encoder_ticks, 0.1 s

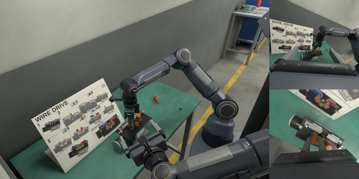R joints -9 51 39 76 135 -81 38, 497 19 941, 0 0 -100, 30 -95 0, 25. L joints 28 -18 -6 121 64 72 84, 371 236 1144, 65 -73 -21, -68 -69 26, 110. Torso joints 448. Base. Camera 196 664 1664, 32 -75 -59, -93 -38 -2
1944,2626,2492,2909,3581,1131,2475,25,2364,1848,1980,3426,2777,2864,3003,110,448,0,0,2048

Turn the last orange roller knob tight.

1912,2609,2430,2908,3624,1151,2776,0,2364,1848,1980,3426,2777,2864,3003,110,448,0,0,2048
